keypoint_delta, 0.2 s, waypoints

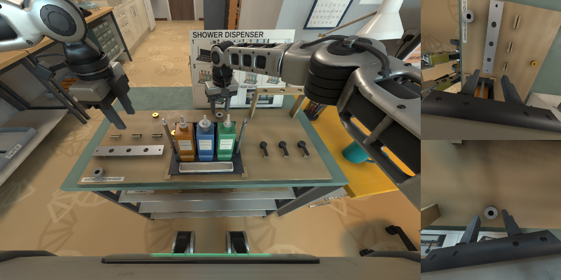R 40 380 456, 0 100 0, -96 0 -28, 47. L -230 261 281, 0 100 0, 6 0 100, 48. Base. Head 0 52. Camera 433, 0 79 62, 100 0 0

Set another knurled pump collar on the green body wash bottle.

R501501500500500501500500501 L448521489475500497525500503 B500500500 E501500
